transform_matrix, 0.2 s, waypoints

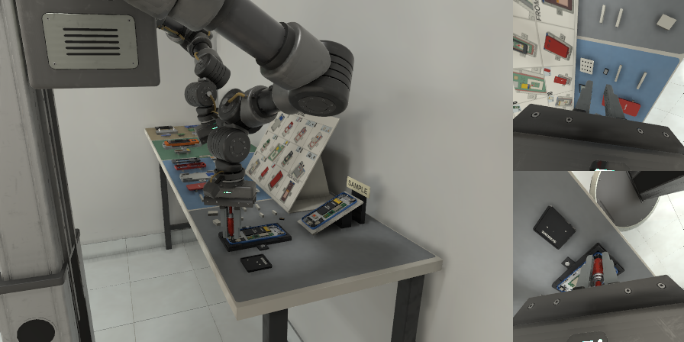R 276 12 41, 1 0 -100, -90 44 -1, 15. L 338 348 133, 35 5 -94, -94 1 -35, 22. Base. Camera 106 -773 430, 27 92 -29, 96 -28 0
right matrix: -0.439 -0.898 0.007 0.276 -0.899 0.439 -0.004 0.012 0.001 -0.008 -1.000 0.041; gripper: 0.015
left matrix: 0.008 -0.938 0.346 0.338 -0.999 0.011 0.052 0.348 -0.053 -0.346 -0.937 0.133; gripper: 0.022
base: 0.000 0.000 0.000

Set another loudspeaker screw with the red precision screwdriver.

right matrix: -0.803 -0.596 0.005 0.277 -0.596 0.803 -0.005 0.012 -0.001 -0.007 -1.000 0.039; gripper: 0.000
base: 0.000 0.000 0.001
